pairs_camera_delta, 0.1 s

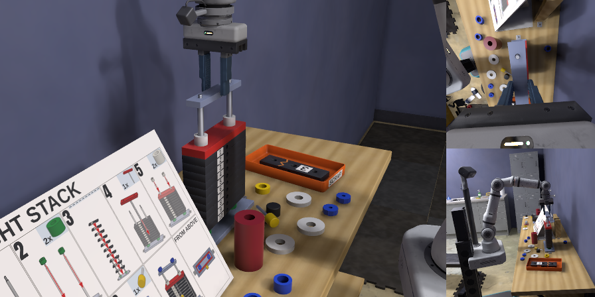R -15 -117 938, 0 92 39, -89 -17 42, 29. Camera 1378, 0 -92 -39

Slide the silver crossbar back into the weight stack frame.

position x=+0 y=+4 z=+2 grip=-29
